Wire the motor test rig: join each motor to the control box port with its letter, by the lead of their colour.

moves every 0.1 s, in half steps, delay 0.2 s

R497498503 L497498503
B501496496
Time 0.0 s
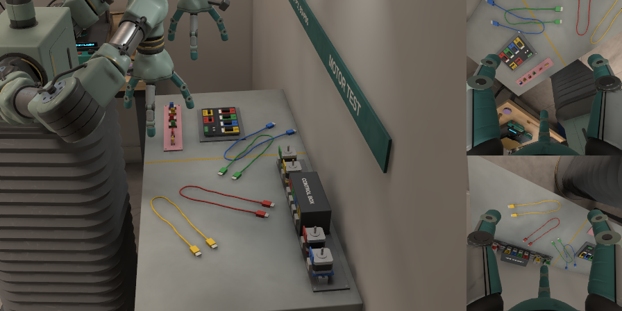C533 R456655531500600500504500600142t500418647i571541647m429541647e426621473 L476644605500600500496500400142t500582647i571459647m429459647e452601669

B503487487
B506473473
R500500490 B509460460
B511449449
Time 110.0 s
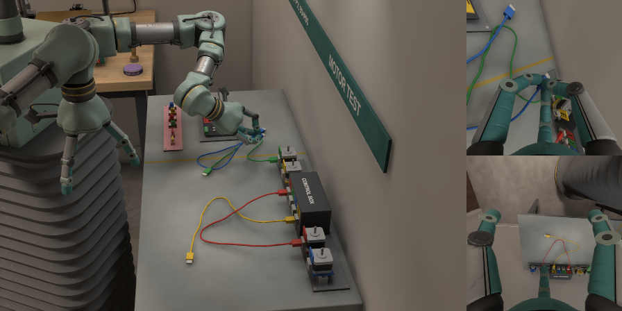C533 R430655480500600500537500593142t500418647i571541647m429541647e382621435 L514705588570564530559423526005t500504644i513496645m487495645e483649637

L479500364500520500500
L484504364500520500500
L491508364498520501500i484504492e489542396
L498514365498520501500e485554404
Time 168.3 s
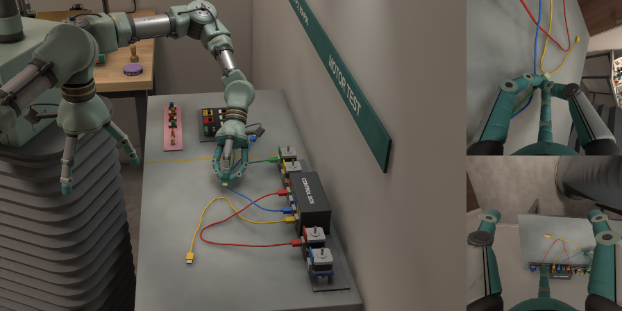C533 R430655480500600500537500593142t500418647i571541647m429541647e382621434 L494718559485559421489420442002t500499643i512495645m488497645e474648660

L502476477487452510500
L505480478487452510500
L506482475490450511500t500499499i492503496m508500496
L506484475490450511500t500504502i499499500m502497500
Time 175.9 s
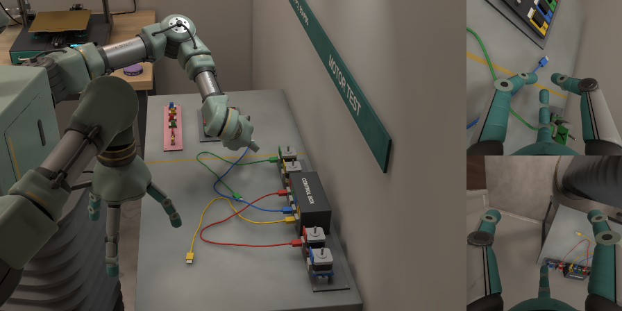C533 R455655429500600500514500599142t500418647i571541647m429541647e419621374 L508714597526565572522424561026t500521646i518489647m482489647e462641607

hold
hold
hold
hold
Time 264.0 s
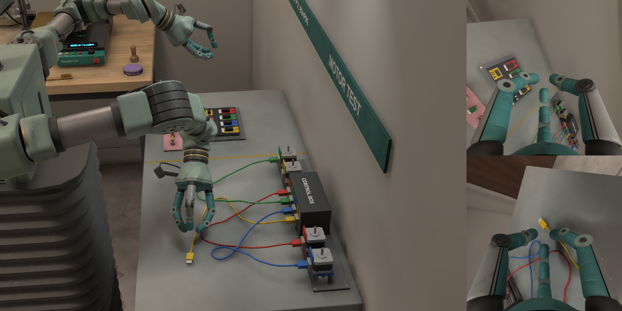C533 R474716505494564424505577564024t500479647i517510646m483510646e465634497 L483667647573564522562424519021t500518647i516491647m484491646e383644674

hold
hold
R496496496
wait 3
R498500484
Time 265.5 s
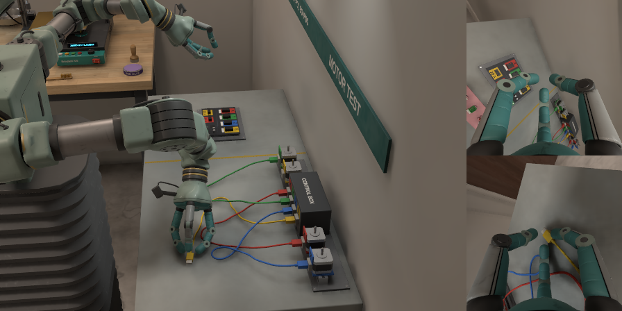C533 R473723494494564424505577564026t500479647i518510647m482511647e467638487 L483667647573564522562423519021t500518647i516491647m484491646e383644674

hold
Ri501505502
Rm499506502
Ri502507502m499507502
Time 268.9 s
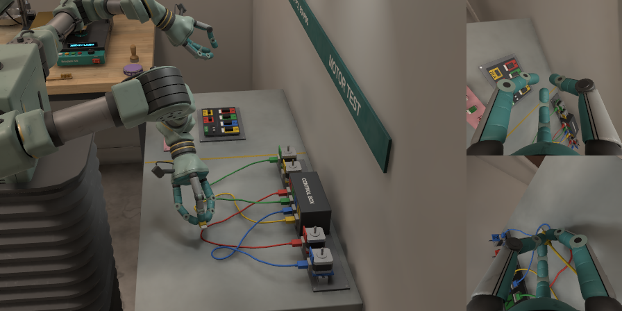C533 R479711507525564428479577560005t500496645i513504646m486504646e463626497 L483667647573564522562424519021t500518647i516491647m484491646e383644674

R533490567502448500500
R534494569502448500500
R535496567502448498500
R538498568500448498500t500502499
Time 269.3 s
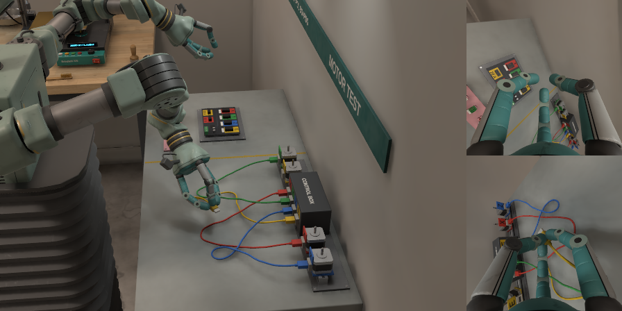C533 R486709520547564439460577550005t500496644i513504646m486504646e461623503 L483667647573564522562424519021t500518647i516491647m484491646e383644674

R539500566500448498500m517497492
R541502568500448500500i483497491
R543504568500448500500
R547508567500448500500m517497491
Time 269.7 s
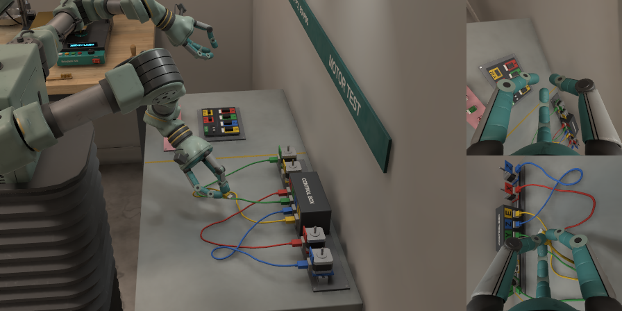C533 R493709531563564455448577537005t500496645i513504646m486504646e459622507 L483667647573564522562423519021t500518647i516491647m484491646e383644674

R549508565500448500500
R553512565502448500500
R557514562502446500500
R565518561502446500500
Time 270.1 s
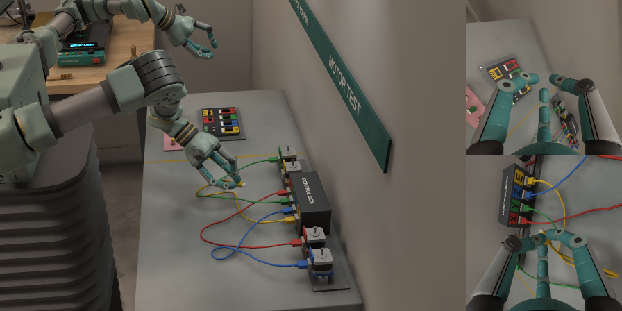C533 R501710543572564475439577521005t500496645i513504646m487504646e460623507 L483667647573564522562423519021t500518647i516491647m484491646e383644674

R570520557500448500500i482498491
R569520545500458500500
R564518533500470498500
R546514519m518497491
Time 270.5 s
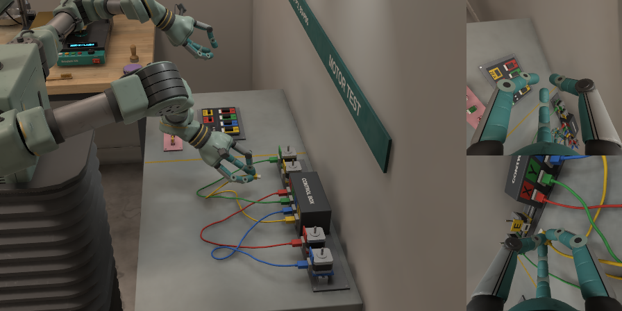C533 R511713554576565497436576503005t500496645i513504646m487504646e462628503 L483667647573564522562423519021t500518647i516491647m484491646e383644674

R531508511
R516504502502498500500
R508500499
hold
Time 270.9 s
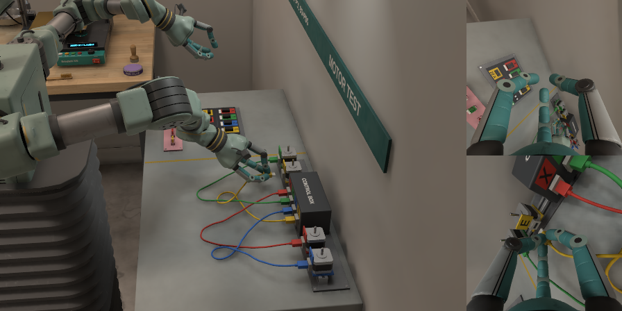C533 R520716559577564506436577494005t500496645i513504646m487504646e464634501 L483667647573564522562424519021t500518647i516491647m484491646e383644674

hold
hold
hold
Ri481497490
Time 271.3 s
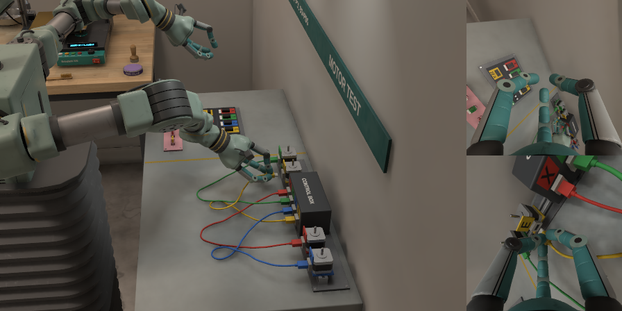C533 R521717559576564507436577494005t500496645i513504646m487504646e464635500 L483667647573564522562423519021t500518647i516491647m484491646e383644674

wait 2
R504498500499500494500e496504517
R508498501501502490500
R512498501
R512498501
R512498499
R510496499500500498500m518497490
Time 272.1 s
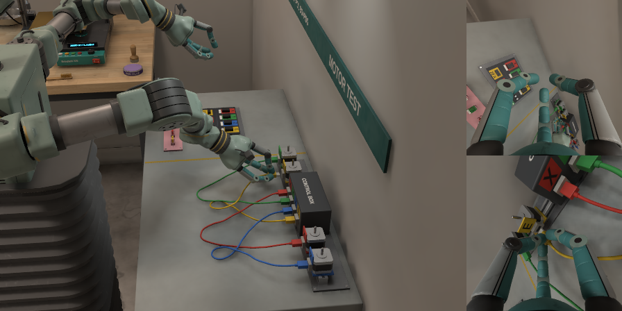C533 R522717560579561507439579495005t500496645i513504646m487504646e464635502 L483667647573564522562424519021t500518647i516491647m484491646e383644674

R506496497
hold
Rt500501500
hold
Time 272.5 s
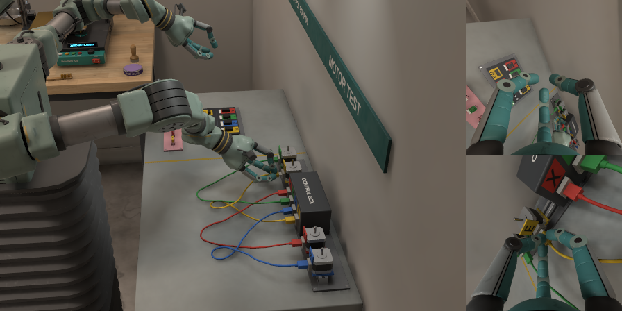C533 R524717560579561507440580495005t500496644i513504646m487505645e464636502 L482667647573564522562423519021t500518647i516491647m484491646e383644674

hold
R506498497t500504498i476494485m524493486
R508498499t500505497i474493484m525493485
R510498499i475494484
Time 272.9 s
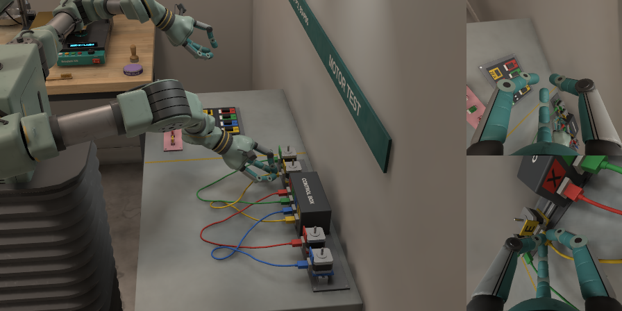C533 R524717560579561506440580495005t500496645i513504646m487505645e464636502 L483667647573564522562423519021t500518647i516491647m484491646e383644674

R510498499i475494485
R510502499
R508504497t500503499
R508504497
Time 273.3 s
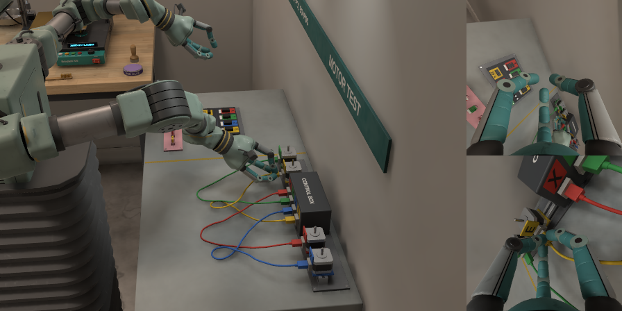C533 R525717560579561506440580495004t500497644i512505645m487505645e464637503 L482667647573564522562423519021t500518647i516491647m484491646e383644674

hold
R508496497
R508492497i475493484m525493485
R508490497
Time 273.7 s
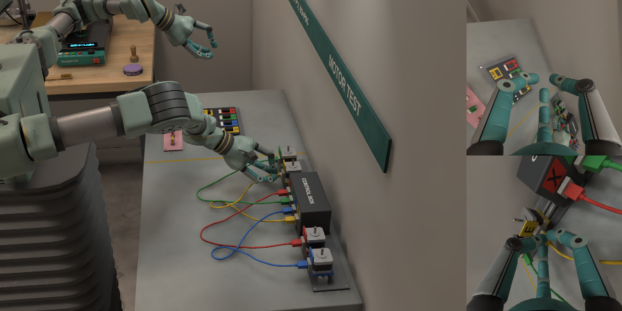C533 R525717560579561506440580495004t500497644i512505645m487505645e464637503 L482667647573564522562423519021t500518647i516491647m484491646e383644673

hold
R506500497
R506506497
hold
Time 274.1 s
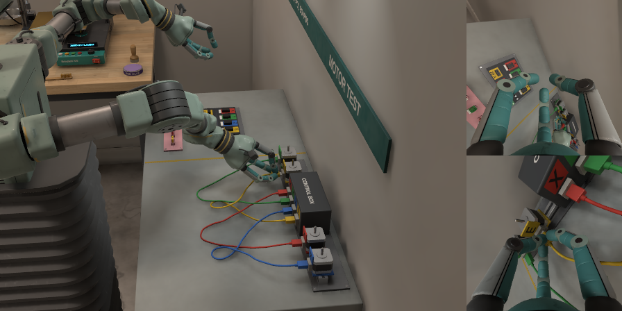C533 R525716560579561506440580495004t500497644i513505645m487505645e464637502 L482667647573564522562423519021t500518647i516491647m484491646e383644673

hold
R508496497
R508492497i474493484
hold
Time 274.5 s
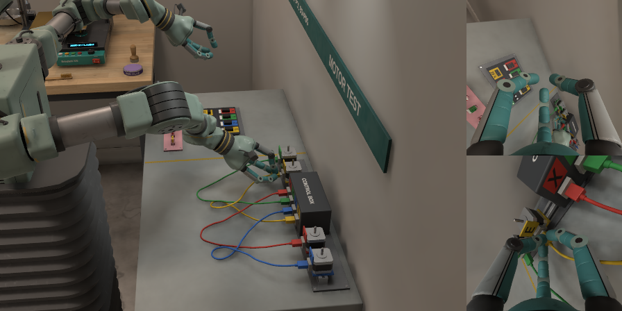C533 R525717560579561507440580495004t500497644i513505645m487505645e464637503 L482667647573564522562423519021t500518647i516491647m484491646e383644674

hold
Rt500502499
R506498497m526493484
R506500497
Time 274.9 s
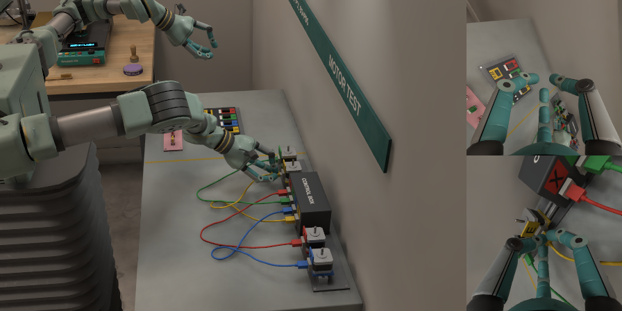C533 R525716560579561507440579495004t500497644i513505645m487505645e464637502 L482667647573564522562423519021t500518647i516491647m484491646e383644674

hold
hold
R508502497
R510504497
hold
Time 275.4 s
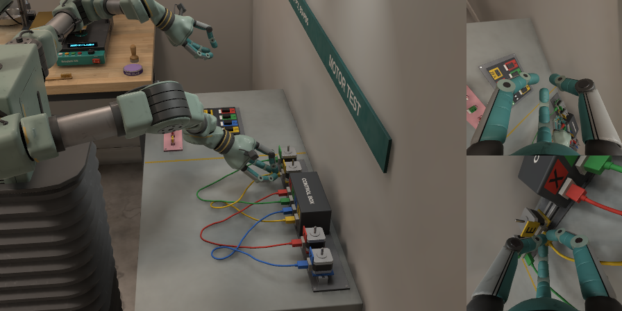C533 R525717560579561507440580495004t500497644i513505645m487505645e464637502 L482667647573564522562423519021t500518647i516491647m484491646e383644674

hold
R510496497
R510490497
hold
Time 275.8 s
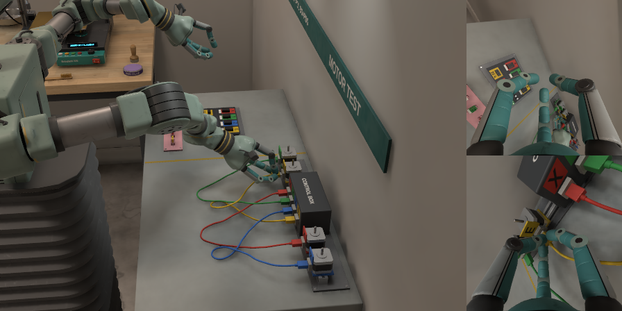C533 R525717560579561507440580495004t500497644i513505645m487505645e464638502 L482667647573564522562423519021t500518647i516491647m484491646e383644673

hold
R508500497
R508506497
R508508497
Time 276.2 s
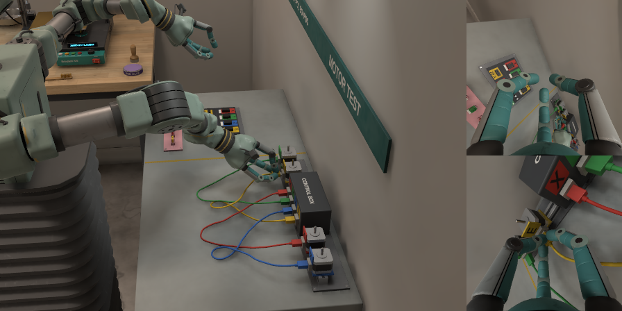C533 R525716560579561507439579495004t500497644i513505645m487505645e464637502 L482667647573564522562423519021t500518647i516491647m484491646e383644674

hold
R510498497
R510490497
hold
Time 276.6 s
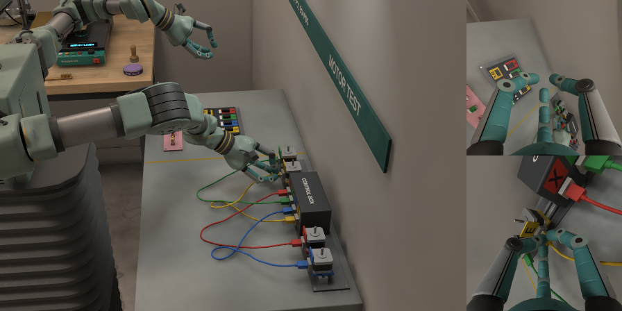C533 R525717560579561507440580495004t500497644i513505645m487505645e464638502 L482667647573564522562423519021t500518647i516491647m484491646e383644673

hold
R508500497
R508506497
hold
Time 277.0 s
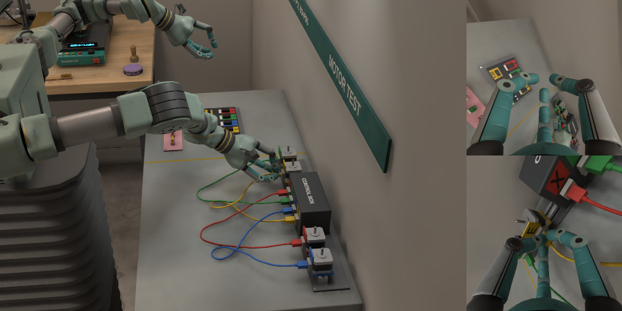C533 R526716560579561507439579495004t500497644i513505645m487505645e464637502 L483667647573564522562423519021t500518647i516491647m484491646e383644674

hold
R508496497
R508490497
hold
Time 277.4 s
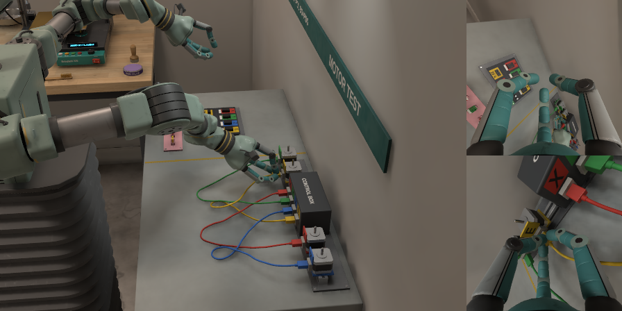C533 R526717560579561507440580495004t500497644i513505645m487505645e464638502 L482667647573564522562423519021t500518647i516491647m484491646e383644673

hold
R506498497
R506500497
hold
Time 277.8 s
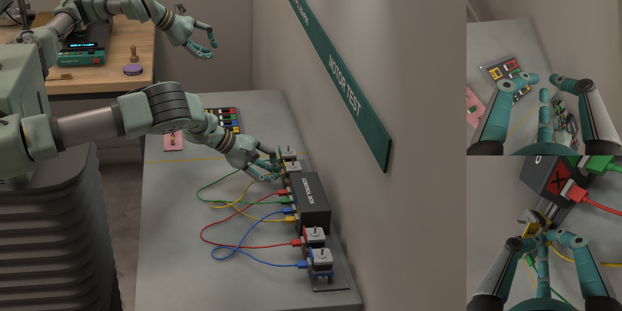C533 R526716560579561507439579495004t500497644i513505645m487505645e464637502 L483667647573564522562423519021t500518647i516491647m484491646e383644674

R508500497
hold
hold
hold
